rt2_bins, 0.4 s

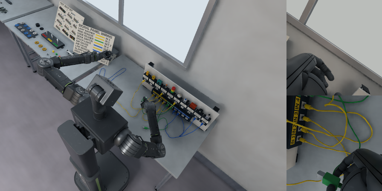R 512 46 194, 46 87 -17, 10 -24 -97, 4, tips 15 26 90, 15 49 92, 5 38 53, -9 36 47, -19 35 43. L 507 404 389, 55 -79 -26, -82 -57 0, 15, tips 14 -21 90, 14 -59 92, 5 -37 62, -9 -34 55, -18 -33 50. Base. Camera -240 -421 1390, 51 33 -79, 66 -74 13

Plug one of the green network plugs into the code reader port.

0 190 143 112 163 129 121 255 128 128 128 128 128 128 128 128 128 128 128 128 128 128 128 128 128 128 128 128 128 210 128 128 128 128 128 128 128 128 128 128 128 128 128 128 128 128 128 128
